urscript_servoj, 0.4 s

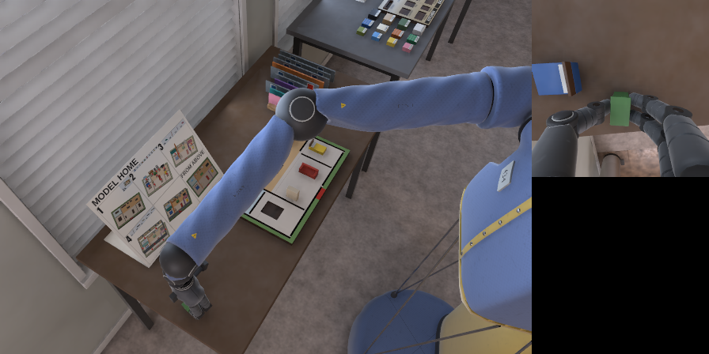R joints 87 -13 -121 56 -63 13 9, 839 244 30, 2 -1 -100, -89 45 -3, 23, tips 0 -23 177, 15 22 178, -15 22 178. Torso joints 806. Base. Camera 526 592 1285, 14 -55 -82, -97 -26 1
servoj([1.5257, -0.2212, -2.1117, 0.9689, -1.1009, 0.2219, 0.1608])
rq_move(217)
set_thumb([0.000, -0.023, 0.177])
set_index([0.015, 0.022, 0.178])
set_middle([-0.015, 0.022, 0.178])
set_torso([0.806])
set_base([0.000, 0.000, 0.0000])

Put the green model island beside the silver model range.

servoj([1.5419, -0.1900, -2.0983, 1.0232, -1.1048, 0.2062, 0.1751])
rq_move(247)
set_thumb([0.000, 0.005, 0.164])
set_index([0.015, 0.000, 0.170])
set_middle([-0.015, 0.002, 0.170])
set_base([0.000, 0.000, 0.0003])
